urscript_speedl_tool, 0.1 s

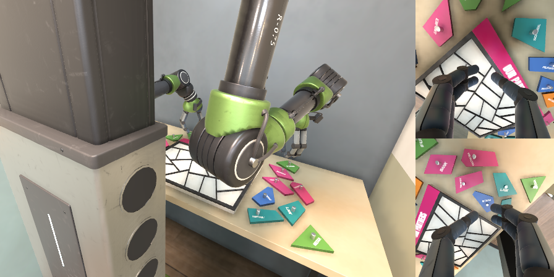R 282 279 594, 0 100 0, 22 0 -98, 21, tips 0 -20 145, 12 18 146, -12 18 146. L -49 353 911, -1 100 0, 94 1 35, 21, tips 0 20 146, 12 -18 147, -12 -18 147. Base. Camera 1267, 3 40 92, 100 -8 0

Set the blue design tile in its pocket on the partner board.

speedl(in_tool([0.000, 0.000, 0.000, 0.00, 0.00, 0.00]), a=5) # right
rq_move(212) # right
set_thumb([0.000, 0.000, 0.000]) # right
set_index([0.000, 0.000, 0.000]) # right
set_middle([0.000, 0.000, 0.000]) # right
speedl(in_tool([0.007, 0.297, 0.003, 0.00, -0.01, -0.18]), a=5) # left
rq_move(212) # left
set_thumb([0.000, 0.000, 0.000]) # left
set_index([0.000, 0.000, 0.000]) # left
set_middle([0.000, 0.000, 0.000]) # left
set_base([0.000, 0.000, 0.00])
